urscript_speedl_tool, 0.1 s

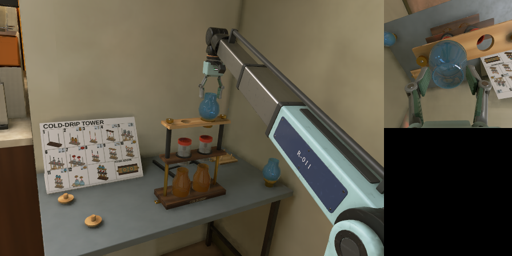R 95 222 1108, 0 100 0, -96 0 -29, 64. Camera 1433, 3 32 95, 100 -9 0

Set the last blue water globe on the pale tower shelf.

speedl(in_tool([-0.005, -0.102, -0.102, 0.00, 0.00, 0.00]), a=5)
rq_move(84)
